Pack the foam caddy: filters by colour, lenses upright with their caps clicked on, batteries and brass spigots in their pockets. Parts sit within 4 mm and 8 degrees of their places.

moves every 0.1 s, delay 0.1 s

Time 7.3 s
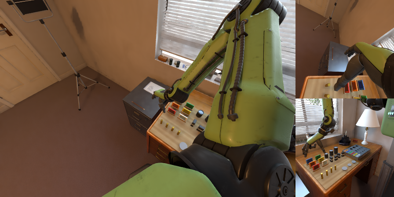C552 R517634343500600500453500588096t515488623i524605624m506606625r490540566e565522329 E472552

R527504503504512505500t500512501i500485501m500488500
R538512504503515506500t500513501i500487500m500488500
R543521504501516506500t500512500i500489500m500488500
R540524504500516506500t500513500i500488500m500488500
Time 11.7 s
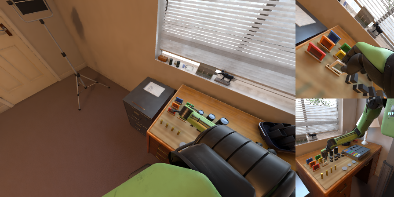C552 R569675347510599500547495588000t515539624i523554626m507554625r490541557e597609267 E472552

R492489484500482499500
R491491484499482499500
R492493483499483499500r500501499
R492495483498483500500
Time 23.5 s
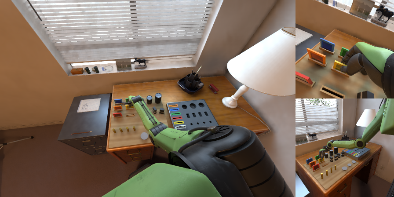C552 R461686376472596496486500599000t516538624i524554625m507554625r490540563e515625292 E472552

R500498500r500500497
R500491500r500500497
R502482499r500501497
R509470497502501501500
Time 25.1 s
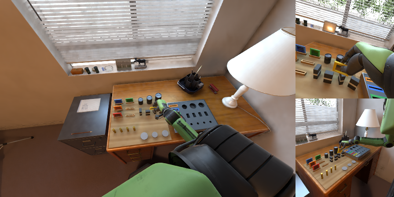C552 R519665355462588529499468595000t515538624i524553625m505553624r490543556e582622259 E472552

R551505482496494498500
R550507482493494497500
R550508483491495495500
R550510483489496494500
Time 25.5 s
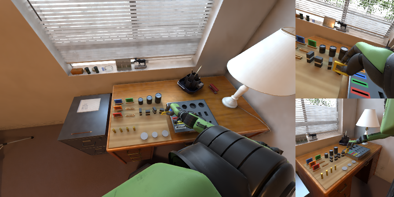C552 R541668347464592518490477597000t515538624i524553625m505553624r490543556e605599264 E472552

R548512483488497493500t502519493i496489495
R541514485490499494500
R532513488493501496500
R520510493496501498500
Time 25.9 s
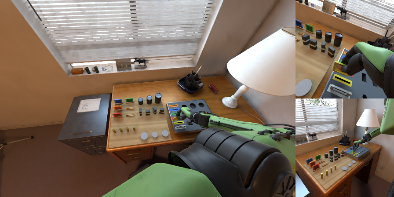C552 R559674340471596503486493599000t515538624i522553625m505553624r490543556e613583271 E472552

R509506496499501499500
R502503498
R500501500500501500500
R500500500
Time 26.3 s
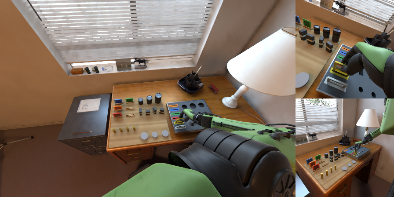C552 R562676339471596502488494599000t515538624i522553625m505553624r490543556e613583270 E472552

hold
hold
R499500500500500501500
R499501500501500502500
R499503500
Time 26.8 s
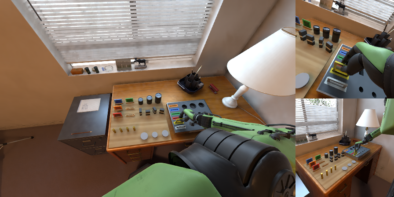C552 R561676339470595502488494599000t515538624i522553625m505553624r490543556e613583270 E472552

R499505499502500501500
R499505499
R500505499502500500500
R500505499
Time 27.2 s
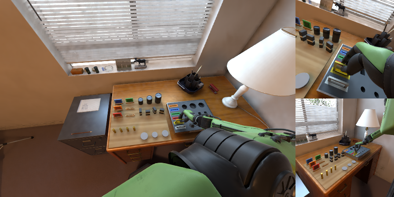C552 R561678339469595505488491599000t515538624i522553625m505553624r490543556e612588267 E472552

R500505499502500500500
R499505500
R500505499502500500500
R500505499
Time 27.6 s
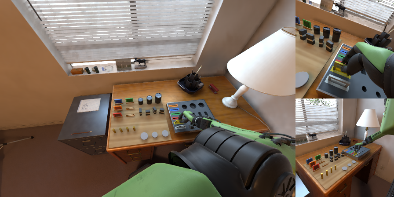C552 R561680339469595507488489599000t515538624i522553625m505553624r490543556e611591265 E472552

R500505500502500500500
R499505501
R499505501502500500500
R500506500
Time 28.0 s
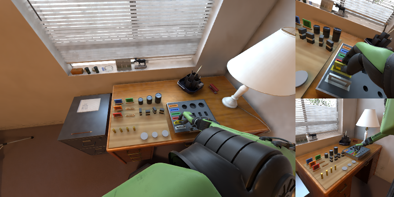C552 R561683339469595509488487598000t515538624i522553625m505553624r490543556e609594262 E472552

R500506501502500500500
R499505501
R499504501501500500500
R500503501501500499500
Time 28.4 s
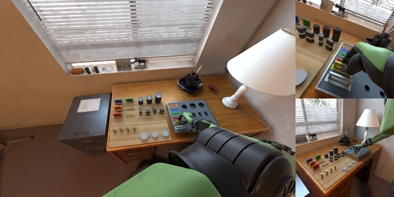C552 R561685339469594511488484598000t515539624i522553625m505553624r490543556e607597260 E472552

hold
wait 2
Rt501509497i500494498m500496498
R500499500t499500500i500499500m500499500
R500498500t500499500i500501500m500501500
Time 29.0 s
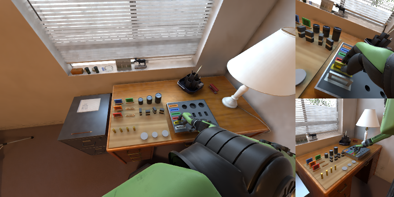C552 R561685339470595512488484598000t515538624i523554626m505554625r490543556e607598260 E472552

R499497500499500500500t500498500i499502500m500503500
R500490500498499500500t500497500i500504500m500504500
R500484502497499500500t500497500i499504500
R502481506495503496500t500498500i500504500m500503500r500499502
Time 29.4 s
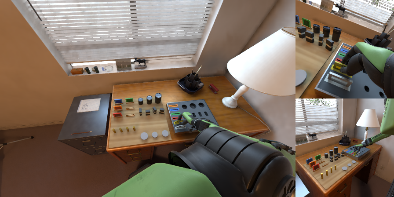C552 R561682339470595509487486598007t515535624i522557626m505557625r490543556e609593263 E472552

R503482509495508493500t500498500i501504500m500504500r500499505
R504486510497512492500t500497500i501504500m501504500r500497506
R506492509499515491500r500498506
R506495509500516492500i501501500r500499505
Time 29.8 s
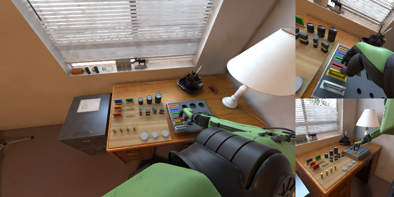C552 R563676343480598507499492600015t514532624i523562626m506562625r490540561e611588269 E472552

R506496509500517493500m500501500
R506497509500517493500
R506498510500517493500r500500501
R506499510499517494500
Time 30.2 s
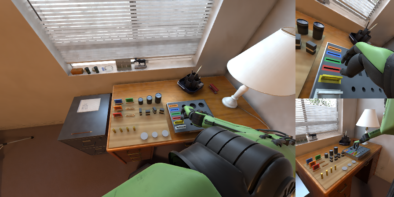C552 R567674347493599511523491597017t514531624i524563626m506563625r490540565e607596267 E472552

R506499510498518494500
R506499510497518494500
R507499511496517495500
R507500511496517496500
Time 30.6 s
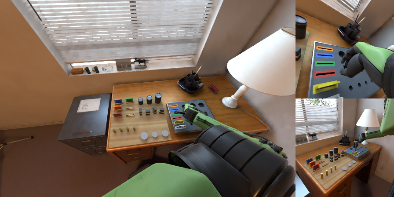C552 R570674351504600508547491588017t514531624i524563626m506563625r490540566e598608269 E472552

R507501511495517496500
R508503510495516497500
R507505509495515498500
R504503505497509499500
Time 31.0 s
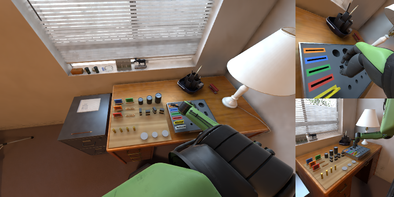C552 R573676355509600499567495574017t514531624i524563626m506563625r490540566e588615275 E472552

hold
R501499500
hold
R500500500500500500500
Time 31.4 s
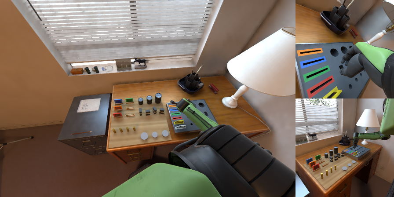C552 R574676356510599496571496570017t514531624i524563626m506563625r490540566e587616276 E472552

R500500500 B500500505
B500500514
B500500526
R499499501 B500500536
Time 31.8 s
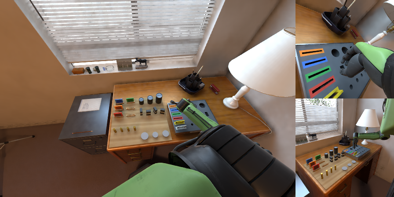C552 R574676356510599496571496570017t514531624i524563626m506563625r490540566e586616277 E472552

B500500545
B500500553
R499500500 B500500561
B500500567
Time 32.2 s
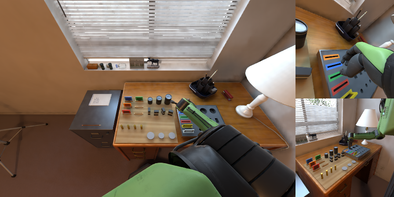C552 R573676356510599496571496570017t514531624i524563626m506563625r490540566e585616278 E472552

B500500572
B500500577
R499500500 B500500579
B500500580
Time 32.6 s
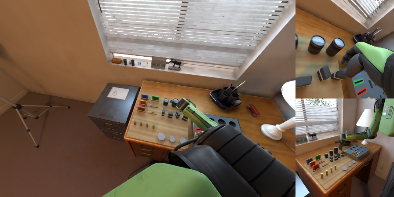C552 R573676356510599496571496570017t514531624i524563626m506563625r490540566e585616278 E472552

B500500580
B500500579
B500500576
B500500571
